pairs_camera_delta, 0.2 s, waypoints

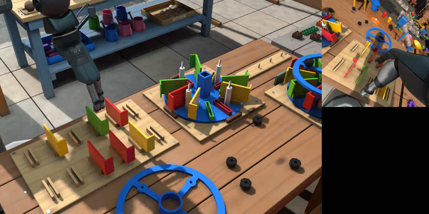R -179 -43 870, -8 54 84, 53 74 -42, 96, tips 15 -11 123, 21 100 126, 4 104 125. Base. Camera 680, 0 -77 -64

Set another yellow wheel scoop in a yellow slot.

position x=+0 y=+1 z=-1 rotation rx=+0.1 ry=+0.5 rz=+0.2 grip=-1 thumb thumb_x=+1 thumb_y=+0 thumb_z=+1 index index_x=+0 index_y=+4 index_z=-2 middle middle_x=+0 middle_y=+0 middle_z=+0 | base forward=-99 left=-5 turn_left=+6.1
